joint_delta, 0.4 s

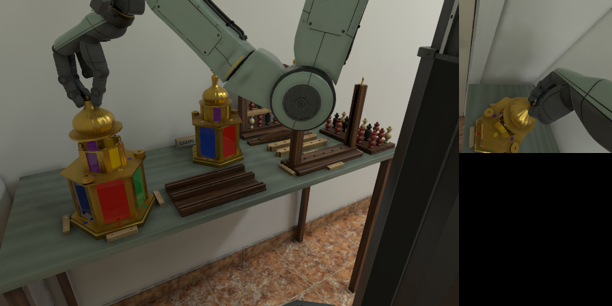R joints 7 4 127 0 -91 -2, 566 -37 283, 7 -3 -100, 99 -8 7, 4, tips 19 42 148, 31 70 151, 8 61 149, -13 52 67. Torso joints 753. Base. Camera 201 469 423, 14 -89 -43, -99 -15 -1

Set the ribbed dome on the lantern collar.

R497486503500506502496t506523492i496480491m500497498r500500500 B500500500
